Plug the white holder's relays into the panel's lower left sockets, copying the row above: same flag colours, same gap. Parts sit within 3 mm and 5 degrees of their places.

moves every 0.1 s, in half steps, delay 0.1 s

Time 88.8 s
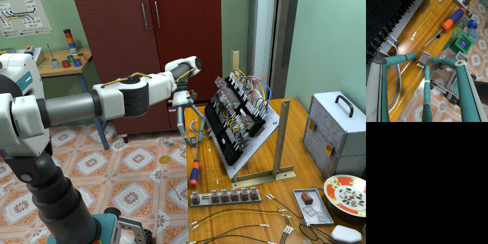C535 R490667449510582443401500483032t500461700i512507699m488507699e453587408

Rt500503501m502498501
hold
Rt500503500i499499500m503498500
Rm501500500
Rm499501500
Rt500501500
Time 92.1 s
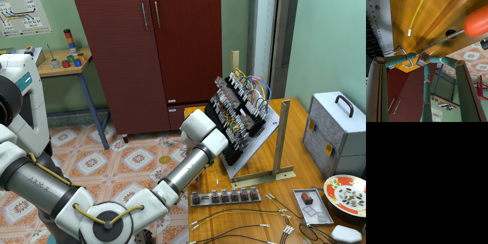C535 R491666446488575566402500483030t500462700i512506700m489507700e447620328

hold
hold
Rt500513500i496498500m504498500
Rt500516500
hold
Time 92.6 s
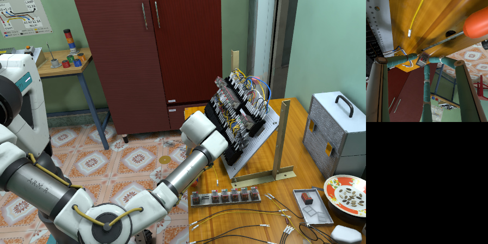C535 R491666446489574566402500483022t500470700i510505700m491506700e446621327

Rt500506500i498499500
Rt500507499i497497499m501497499
Rt500510498i496495498m502496498
Rt500511497i495493497m502494498
Rt500512496i495492496m503493497
Rt500513495i494490495m503491497
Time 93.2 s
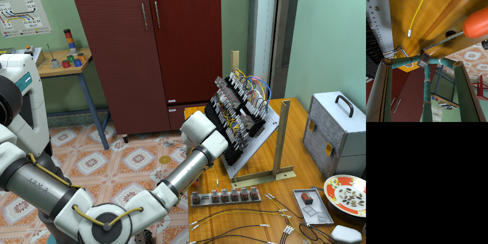C535 R491666446489574566402500483016t500476700i508506700m492506700e446621327

Rt500514495i495488495m504490497
hold
hold
R493480502498500499500
R489464502497498497500
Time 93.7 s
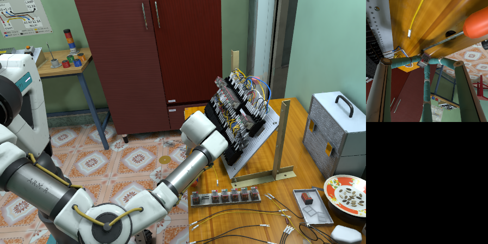C535 R491666446489574566402500483015t500476699i507505699m492505699e446621327

R486456504491492490500
R487462506483484481500
R491472507477478475500
R492478510472476471500
R493482508471474469500
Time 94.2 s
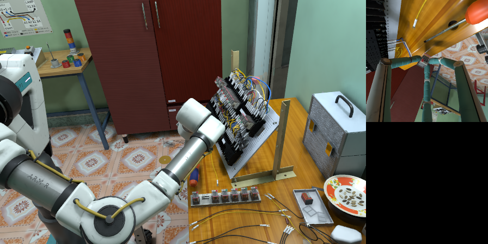C535 R489661446491580560403507476015t500476699i507505698m492505699e450615328

R492484510471474469500
R495488509471474469500
R495488509470474470500
R495490509470474470500
R495492509471474469500
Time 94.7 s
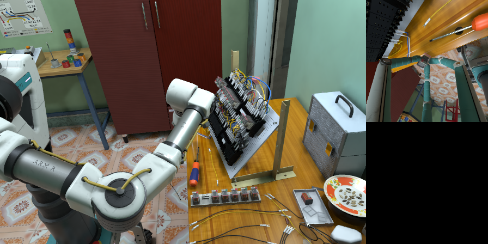C535 R489659446500591542412520456015t500476699i507505698m492505699e457605334

R493494508471474469500
R493494508471474469500
R495494509471474469500
R495494509473474469500
R493498508473474469500
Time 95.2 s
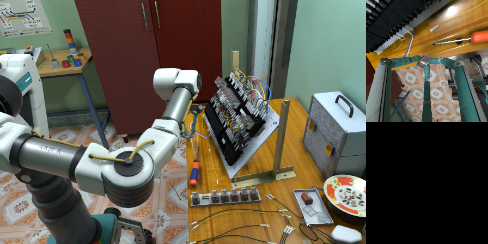C535 R489658447515596524427527437015t500476699i507505698m492505699e462596342

R493498508472474471500
R493498508472476471500
R494498506472476471500
R494500506473476469500
R494500506473476469500
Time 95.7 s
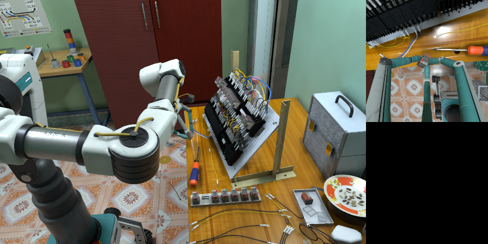C535 R489658447532594510446527420015t500476699i507505698m492505699e465589351

R495500507472476471500
R495502507474476472500
R496502505473476474500
R494504504475478474500
R496504505475478474500
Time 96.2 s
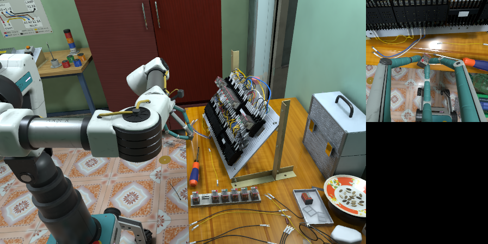C535 R490658447549587500466520408015t500476699i507505698m492505699e466583360

R496506505477480475500
R496506505477480475500
R497508503477480475500
R497512503479480476500
R499514504480482478500
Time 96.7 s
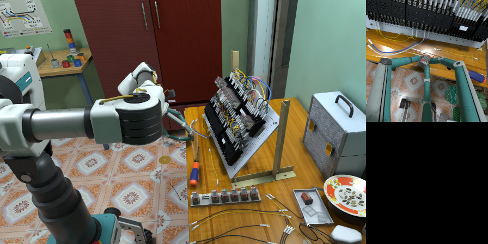C535 R490659447564576495482509402015t500476699i507505698m492505699e467579368

R503520503483486481500
R506522502488490487500
R504518501
R502510501
R499502502500498500500
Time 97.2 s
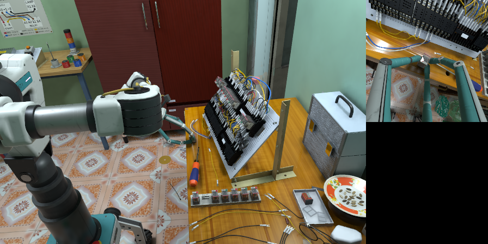C535 R492662448574567494492500400015t500476699i507505698m492505699e466579374

hold
hold
hold
R497500501
R497504501
R497508501
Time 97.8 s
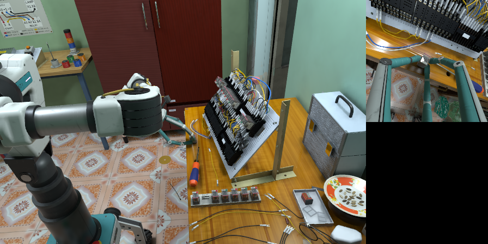C535 R492663448574567495493500400015t500476699i507505698m492505699e466579374

R497510501
R499510502
R499508502
R497498501
hold
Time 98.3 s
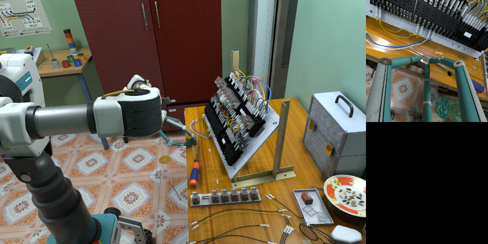C535 R492665448574567495493500400015t500476699i508505699m493505699e466580374

hold
hold
hold
hold
Rt500493500i504502500m494503500
Rt500483500i513507500m488507499
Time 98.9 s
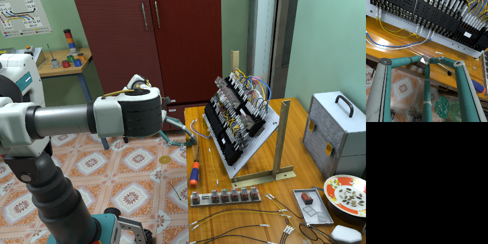C535 R492664448574567495493500400015t500476699i508505698m493505699e466580374

Rt500482500i512507499m490506498
Rt500481500i510506500m489506500
Rt500493500i501501501m497501501
Rt500500501i498499502m501499502
Rt500504500i496498501
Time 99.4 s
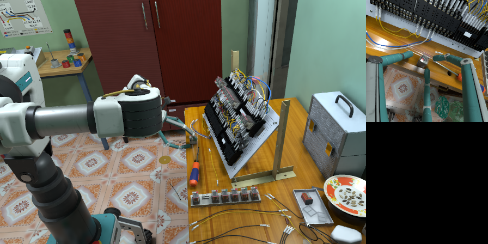C535 R492664448574567495493500400051t500453699i521512698m479512698e466580374

Rt500503500
hold
hold
R489478502
R480460503500502500500
R476448507505512504500e500466511
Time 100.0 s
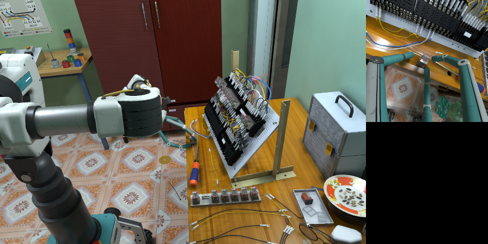C535 R492664448574568495493500400042t500457699i517510699m483510699e466580374

R480452508512524508500e500462517
R489462507516536514500e499476515
R497472508519544517500
R501480509522548521500
R504484508524552521500
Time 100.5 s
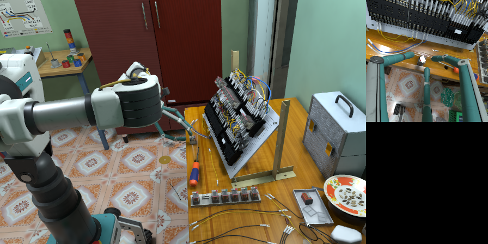C535 R488656448568573488477506403042t500457699i517510699m483510699e466575376

R506486508524552521500
R506488506524554521500
R506490506524554521500e500506500
R509490505526556522500e501498496
R509490505526556522500
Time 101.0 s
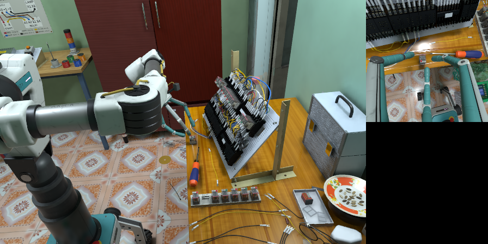C535 R488654449549585480442515420042t500457699i517510699m483510699e466579376

R511488506528558523500
R509492503526556522500
R510492501526556522500
R510494501526554522500
R508494503526554522500
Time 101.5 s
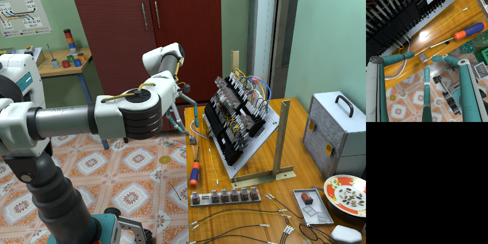C535 R489653449527594481413515452042t500457699i517510699m483510699e466582374

R508496503524552521500
R508498501523550519500
R508502501521548518500
R506504500520544516500
R504510499516534514500
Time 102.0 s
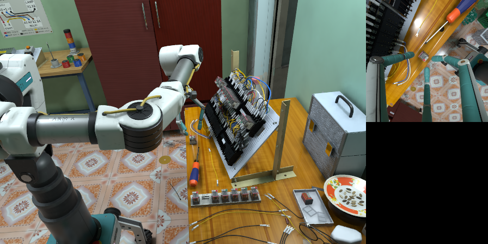C535 R490653450508599492401507489042t500457699i517510699m483510699e465587369

R502512501513526511500
hold
hold
hold
hold
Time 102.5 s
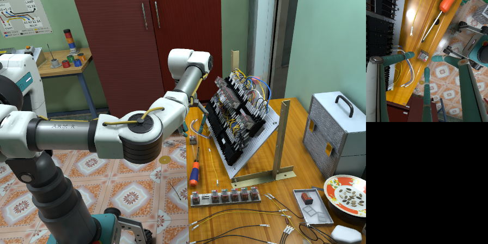C535 R490655451499600500400499507042t500457699i517510699m483510699e465592366

hold
R497516501
R497534501501500498500
R497546501
R497544501
R497530501
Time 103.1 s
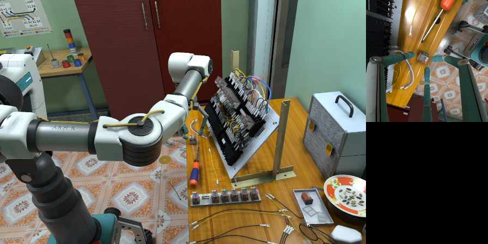C535 R490660451500600500400500507042t500457699i517510699m483510699e464594366

hold
hold
hold
hold
Rt500514500i490494500m510494500
hold
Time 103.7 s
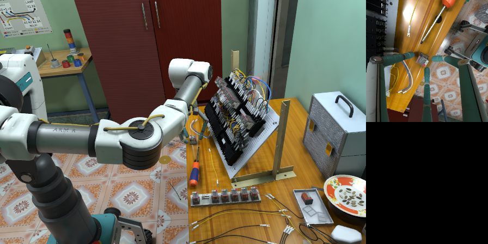C535 R490664451500600500400500507042t500457699i517510699m483510699e464596365

hold
R499498502t500504500
Rt500506500i496497499m505496499
Rt500509500i495495499m507495499
Rt500511499i493494498m508493498
Rt500512498i493493497m508492497
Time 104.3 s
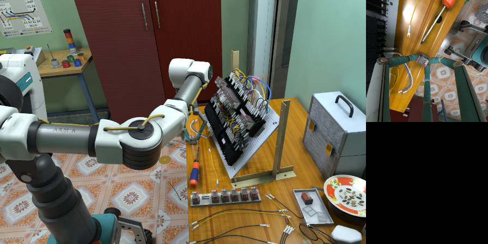C535 R490663451500600500400500507021t500469700i509506700m492506700e464596365

Rt500513497i492491496m508490495
Rt500513496i491490495m508489494
hold
hold
hold
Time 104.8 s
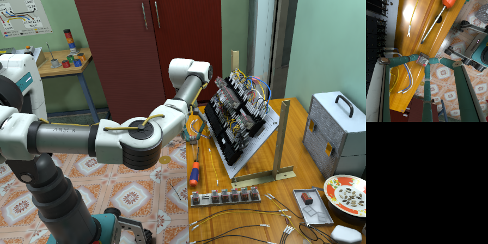C535 R490664451500600500400500507019t500470700i508505700m493505700e464596366

hold
R497478501
R497454501
R497422501
R497398503499500497500
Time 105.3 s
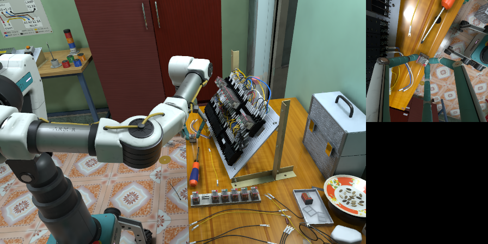C535 R490660451500600500400500507019t500470700i507505700m493505699e464594365

R499384510500496487500
R495384521500494475500
R493414533501490460500
R493448544501488449500
R493482550502486441500
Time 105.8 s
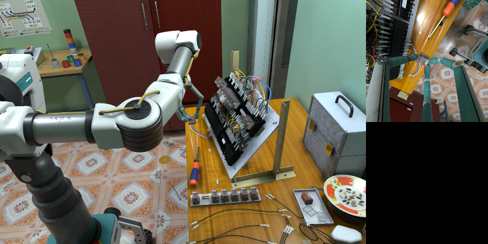C535 R491640454515599501401515504019t500470700i507505700m493505699e466583366

R495498551502486439500
R492508552503484437500
R493512555503486437500e496494537
R496516560502486439500e494500549
R497518569502486441500
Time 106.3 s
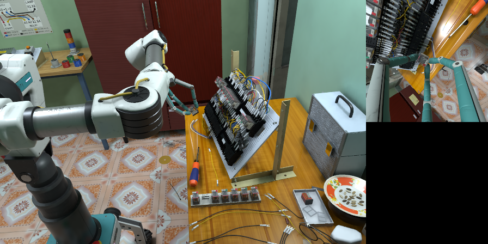C535 R493639464554584506416554495019t500470700i507505700m493505699e466578371

R501518577501486448500
R503518582501488454500
R503516575502492469500
R503512563500496481500
R501508540501498492500
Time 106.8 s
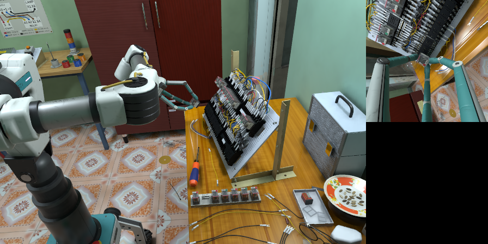C535 R495641480577562512438578490019t500470700i507505700m493505699e464579385

hold
hold
hold
hold
R509506503501504498500
R519514507501506496500
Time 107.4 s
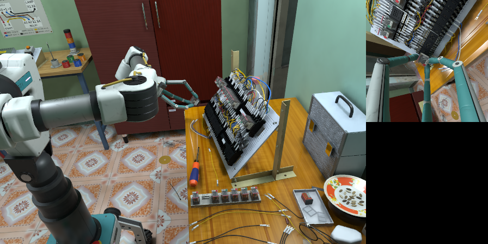C535 R495642483578561513440580490019t500470700i507505700m493505699e462580390

R531526509
R537530509
R536526506
R530522506
R520514505
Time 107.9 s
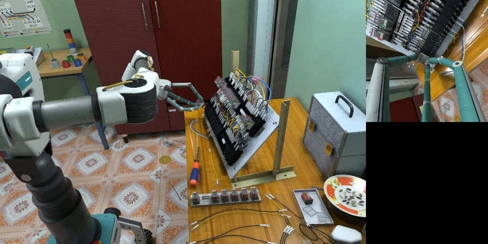C535 R501647485580559511441580492019t500470700i507505700m493505699e461582392

R514510503
hold
hold
hold
Rt500485500i508505500m492505500
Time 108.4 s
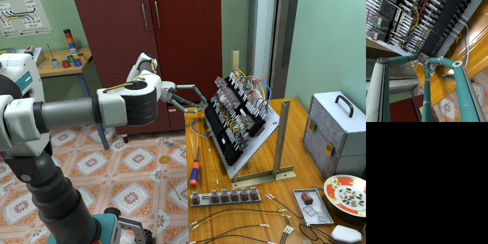C535 R504649485580559511441580492019t500470700i507505700m493505699e461584392

Rt500481500i512507500m488507500
Rt500480500i512507499m488507499
Rt500491499i508505500m492505500
Rt500503499i501500500m499500500
Rt500507500i498498501m502498501
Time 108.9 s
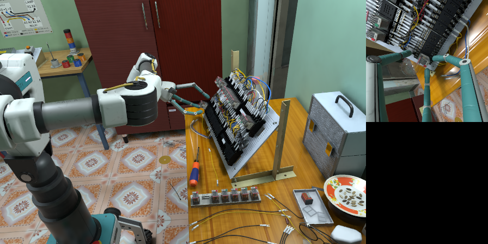C535 R504649485580559511441580492052t500449699i520512699m480512699e461584391

Rt500507501
hold
hold
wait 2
R485488499499500502500
R472480496499498502500
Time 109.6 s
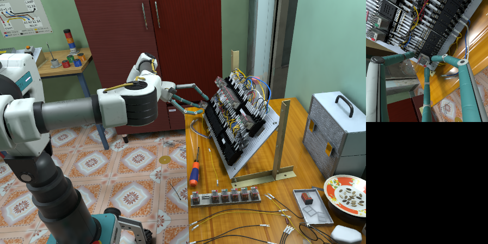C535 R504649485580559511441580492042t500457700i517510700m483510699e461584391

R456484493499496504500
R448498490
R460518492499496502500
R478532496
R500532500
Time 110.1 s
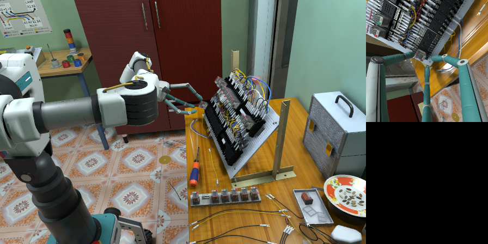C535 R497648484578561512440579490042t500457700i517510700m483510699e462583390

R510526501
R518520504t500501500
R524522504t500503500
Rt500506500
Rt500509501
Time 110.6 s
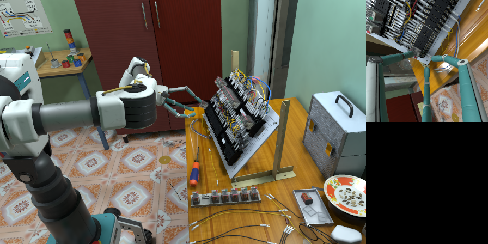C535 R497652484580559513442581491044t500455699i517510700m483510699e461586391

R520520503t500511502
Rt500511503
R518520504497500509500t500510503
Rt500509503
R510514501
